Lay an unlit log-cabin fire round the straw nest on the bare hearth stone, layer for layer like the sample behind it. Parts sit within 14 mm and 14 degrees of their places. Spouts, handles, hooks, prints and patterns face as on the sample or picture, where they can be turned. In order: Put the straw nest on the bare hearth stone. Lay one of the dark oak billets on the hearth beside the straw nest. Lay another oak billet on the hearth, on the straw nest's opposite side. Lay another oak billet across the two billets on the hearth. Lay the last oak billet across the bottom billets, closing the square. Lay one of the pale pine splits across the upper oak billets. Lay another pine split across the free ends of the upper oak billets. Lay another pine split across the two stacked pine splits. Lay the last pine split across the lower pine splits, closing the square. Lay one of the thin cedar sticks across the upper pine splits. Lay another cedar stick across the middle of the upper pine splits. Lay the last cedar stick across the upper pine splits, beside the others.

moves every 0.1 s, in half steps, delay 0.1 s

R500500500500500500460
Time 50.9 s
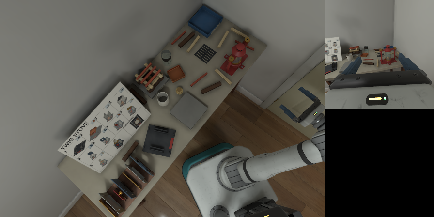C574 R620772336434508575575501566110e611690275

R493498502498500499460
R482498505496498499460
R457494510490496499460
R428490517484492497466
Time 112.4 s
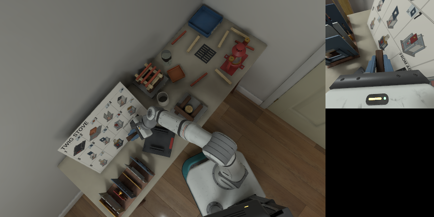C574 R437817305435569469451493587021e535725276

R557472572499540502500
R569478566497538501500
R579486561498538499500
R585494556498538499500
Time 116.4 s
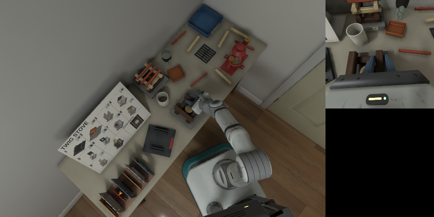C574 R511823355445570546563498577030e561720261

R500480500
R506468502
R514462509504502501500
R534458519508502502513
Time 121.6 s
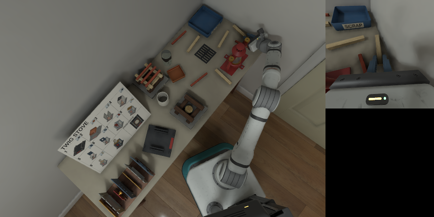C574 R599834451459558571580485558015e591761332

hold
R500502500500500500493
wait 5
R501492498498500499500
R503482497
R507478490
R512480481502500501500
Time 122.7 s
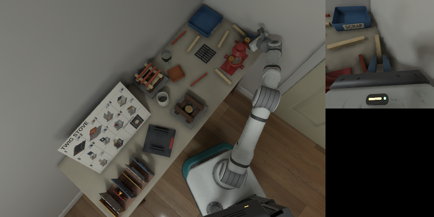C574 R599832451460559570580485558015e591760331

R524482464503502503500
R534480446503504503500
R540480427503508503500
R542480413503514503500
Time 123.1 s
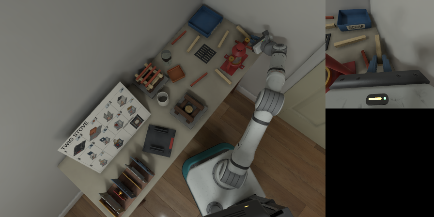C574 R603828444460557572581485557015e593754326

R540480406499520502500
R533482403498526499500
R519482405494530498500
R507484406490532499500
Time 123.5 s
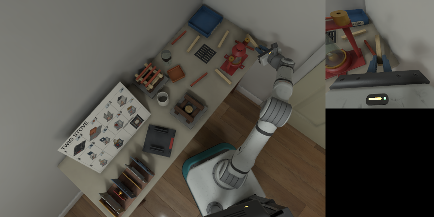C574 R612824424470555578588486545015e592741311

R492484412487534500500
R478484416485534500500
R464484415486534498500
R451484415486532498500
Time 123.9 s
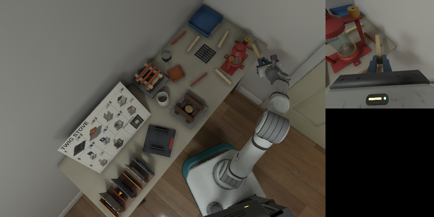C574 R610820405490561578597488523015e582729293

R440484418489530496500
R432484424490526497500
R424486428494524498500
R420486433499522497500
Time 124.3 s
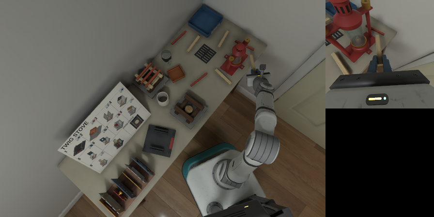C574 R598817387508567573599486501015e568721274

R417488436501520496500
R416490440503518497500
R413494443505520497500
R410496446506522500500
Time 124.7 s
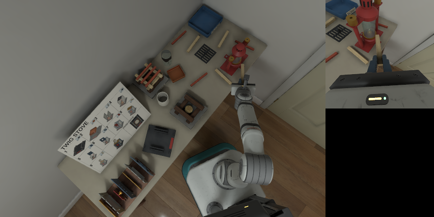C574 R581814373521566572598484486015e562720257

R407498450506522500500
R407500450506522502500
R407498450506522502500
R408496446505522504500
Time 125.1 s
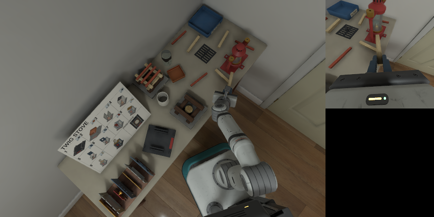C574 R561813362534562571594485468015e564720251

R409496442505520506500
R410496438505520506500
R411496436505520506500
R411496436505518506500
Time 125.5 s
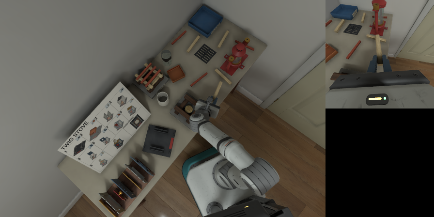C574 R542812349542560568588490454015e564720254

R411496436505518506500
R413498437505518506500
R421498444505516506500
R435498452505512506500
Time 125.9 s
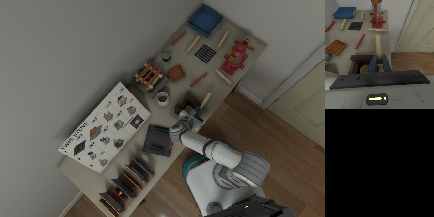C574 R523810335549559565581496442015e557720259

R453500469503508505500
R472500483501506503500
R485502493
R492500498
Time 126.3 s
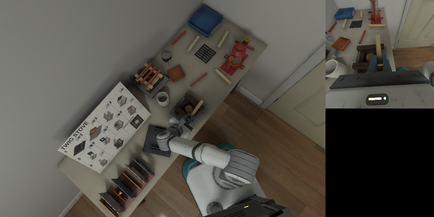C574 R513810328552558563577500436015e551720261

hold
hold
hold
R500510500
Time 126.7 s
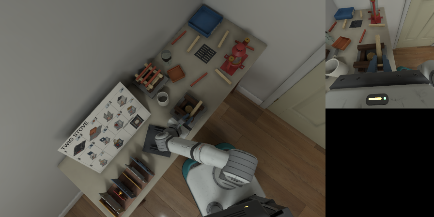C574 R512810327552558562577500436015e550720261

R500522500
R499528502502502501500
R499528502
R500520500
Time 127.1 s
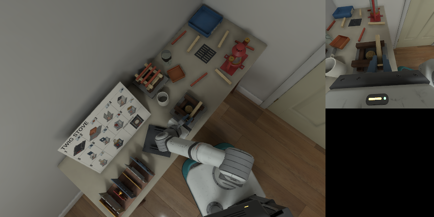C574 R512815328552558562576501435015e547721262

R502510501
hold
hold
R500500500
hold
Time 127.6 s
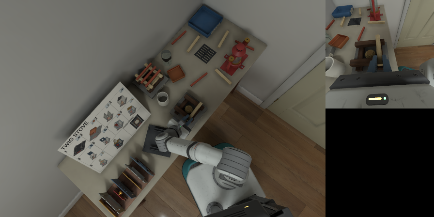C574 R512816328552558563576501435015e545721263

hold
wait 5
R500500500500500500510
R500500500500500500509
hold
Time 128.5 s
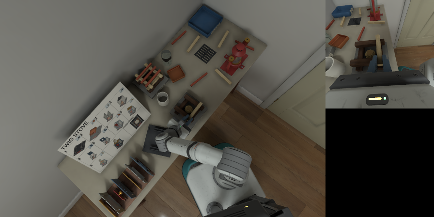C574 R512816328552558563576501435019e545721263

hold
R500498500
R500488500
R501476503499500502500
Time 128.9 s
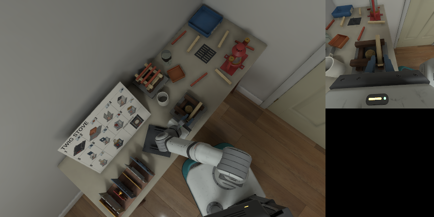C574 R512816328552558563576501435024e545721263

R502464507501502504500
R500458519502504507514
R502472547500510506500
R504490575497514503500
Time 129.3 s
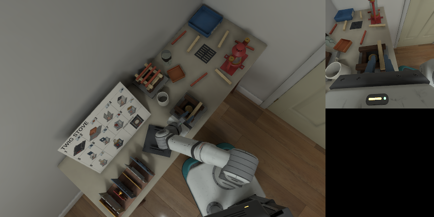C574 R512808331551560562575504434027e550720262

R503500595497516503500
R506502602497514503500
R506502607497510503500
R504502608495504503500
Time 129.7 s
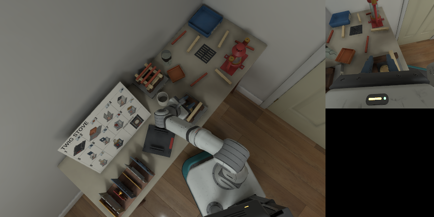C574 R514808351556563554567504426038e544722270

R504500608495496503500
R504500608494492500500
R501502609496488501500
R501502611496486501500
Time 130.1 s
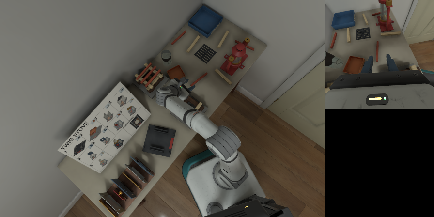C574 R515808374555566551568500427038e538726282

R503500610498486499500
R501500609498486499500
R501502609500488500500
R502500612504488501500
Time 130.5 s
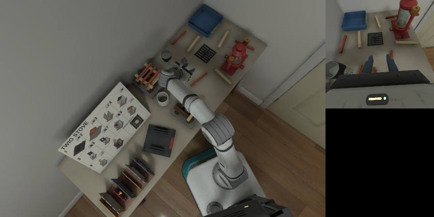C574 R516808398550567555574499433038e535731294

R501500611506490500500
R501502609506492500500
R502508608506492500500
R502516601507492498500
